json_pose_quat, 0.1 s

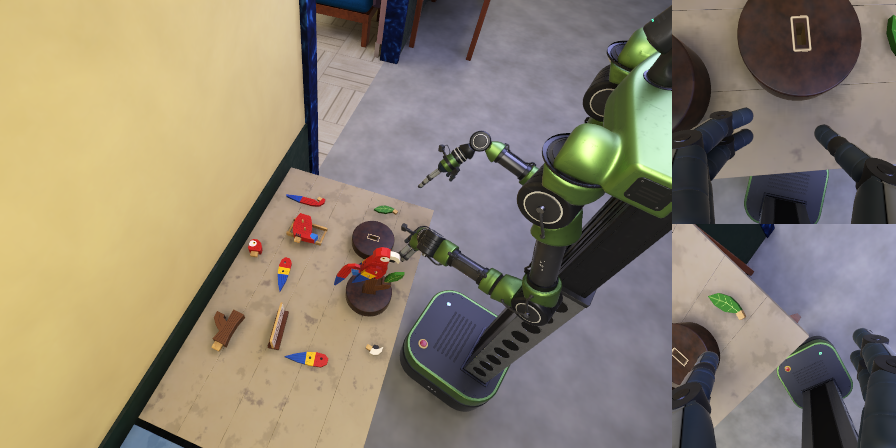R 435 -147 188, 24 4 -97, -42 -90 -15, 126, tips 0 -75 146, 12 74 147, -12 74 147. L 392 138 86, 42 6 -91, 14 -99 0, 60, tips 0 39 145, 12 -38 147, -12 -38 147. Base. Camera 135 945 1366, 34 -47 -82, -79 -61 2
{"right": {"position": [0.435, -0.147, 0.188], "rotation": [0.049, -0.967, 0.223, -0.115], "gripper": 0.126, "thumb": [0.000, -0.075, 0.146], "index": [0.012, 0.074, 0.147], "middle": [-0.012, 0.074, 0.147]}, "left": {"position": [0.392, 0.138, 0.086], "rotation": [0.015, -0.974, -0.069, -0.216], "gripper": 0.060, "thumb": [0.000, 0.039, 0.145], "index": [0.012, -0.038, 0.147], "middle": [-0.012, -0.038, 0.147]}, "base": [0.000, 0.000, 0.000]}

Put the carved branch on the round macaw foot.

{"left": {"position": [0.397, 0.139, 0.073]}}
